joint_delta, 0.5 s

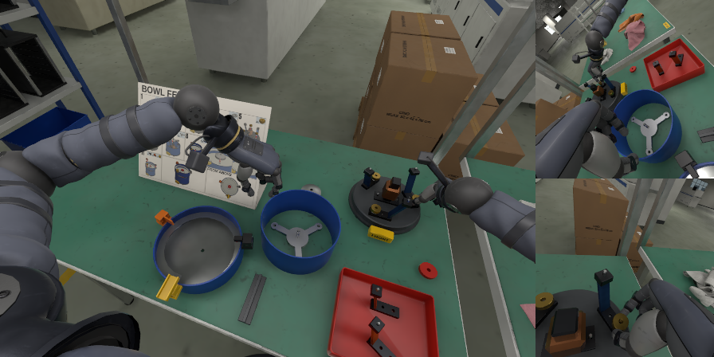R joints 65 43 -82 88 33 -60 100, 662 -224 890, 20 28 -94, 83 -56 1, 10, tips 15 29 124, 16 63 125, 7 45 63, -10 43 56, -22 41 51. L joints 58 58 -55 120 91 -69 -18, 437 157 1020, 0 0 -100, -30 95 0, 17, tips 15 -24 124, 15 -69 125, 6 -43 74, -10 -40 66, -22 -39 59. Torso joints 729. Base. Head 20 48. Camera 124 28 1439, 63 23 -74, 34 -94 0

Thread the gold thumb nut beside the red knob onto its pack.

R509504506511511486492503t500498500i500502500m500500500r500500500l500500501 L500501500501500500500500t500500500i500500500m500500499r500500500l500500500 B500500500
